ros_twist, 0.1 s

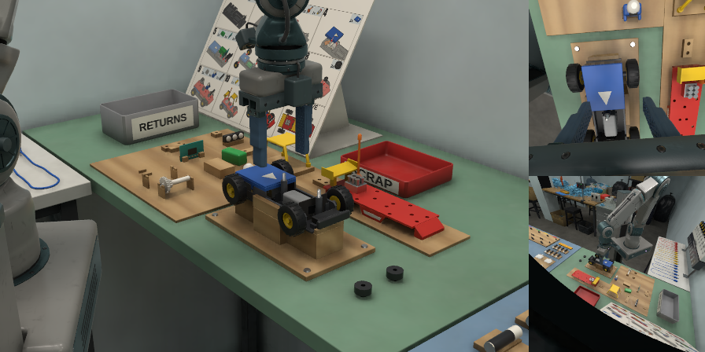R 198 -389 110, 0 0 -100, 53 -85 0, 66. Base. Camera -752 -260 476, 92 -10 -39, -11 -99 -1

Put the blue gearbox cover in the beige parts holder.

twist: {linear: {x: -0.027, y: 0.032, z: -0.035}, angular: {x: 0.00, y: 0.00, z: 0.00}}
gripper: {position: 0.066}
cmd_vel: {linear: {x: 0.000, y: 0.000}, angular: {z: 0.00}}
